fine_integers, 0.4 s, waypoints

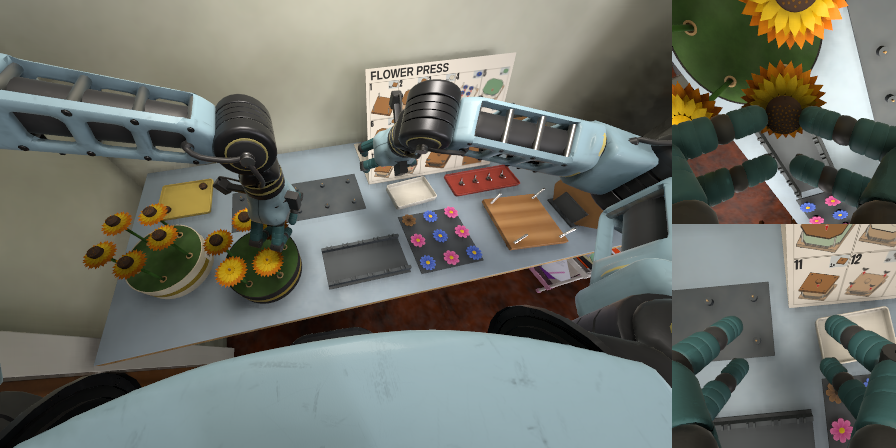R 487 -171 182, 55 -1 -84, -2 -100 0, 58, tips 19 -37 131, 19 37 131, -19 37 131, -19 -37 131. L 352 63 156, 0 0 -100, 93 -37 0, 18, tips 19 16 108, 19 -17 108, -19 -12 106, -19 12 106. Base. Camera 120 -10 550, 50 -7 -86, -14 -99 0
48745,-17099,18218,30059,-260,8972,5788,1860,-3696,13122,1857,3712,13121,-1857,3710,13139,-1857,-3688,13124,35217,6283,15629,-25957,-17620,8,1755,1857,1641,10796,1857,-1734,10838,-1857,-1208,10587,-1857,1173,10596,0,0,0

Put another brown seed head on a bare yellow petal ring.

48746,-17093,18228,30055,-258,8973,5758,1860,-3708,13150,1857,3733,13156,-1857,3745,13174,-1857,-3723,13157,35221,6287,15605,-25963,-17624,27,2299,1857,1971,10834,1857,-2076,10862,-1857,-1508,10587,-1857,1473,10596,-1,-6,-3
